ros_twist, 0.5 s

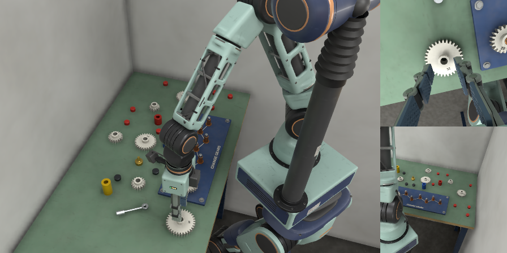R 101 366 80, 0 0 -100, 61 -79 0, 40. Camera -399 715 992, 57 -43 -70, -59 -81 2

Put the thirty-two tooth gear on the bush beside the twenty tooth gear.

twist: {linear: {x: 0.000, y: 0.000, z: -0.029}, angular: {x: 0.00, y: 0.00, z: 0.00}}
gripper: {position: 0.040}
